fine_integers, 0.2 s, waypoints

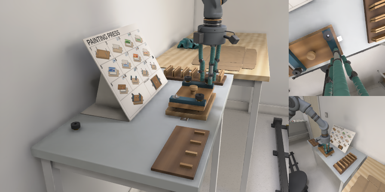R 522 -290 81, 0 -1 -100, 34 -94 0, 34. Base. Camera 386 721 416, 34 -86 -37, -93 -36 -2
52182,-28974,8150,30893,5413,-36,3410,0,0,0

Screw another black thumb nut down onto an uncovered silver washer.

52231,-29062,8150,28567,13133,-58,3414,-1,-22,-1
